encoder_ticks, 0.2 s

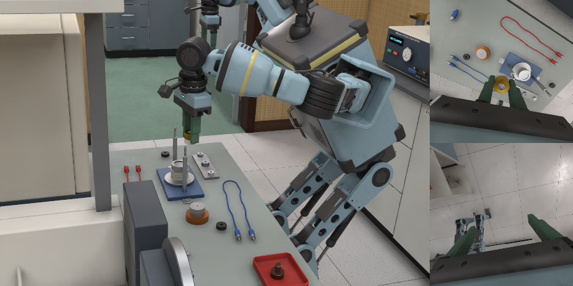R joints 60 115 -6 127 123 -96 31, 305 -421 215, 0 0 -100, 0 -100 0, 110. L joints 140 47 -93 76 -80 103 -138, 582 356 191, 1 0 -100, 22 -98 0, 29. Torso joints 358. Base. Camera 901 1500 716, -29 -86 -42, -95 30 4
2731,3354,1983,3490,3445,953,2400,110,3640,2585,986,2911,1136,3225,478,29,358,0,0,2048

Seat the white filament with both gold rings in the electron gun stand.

2731,3354,1983,3490,3445,953,2400,110,3616,2535,1001,2947,1141,3204,501,19,358,0,0,2048
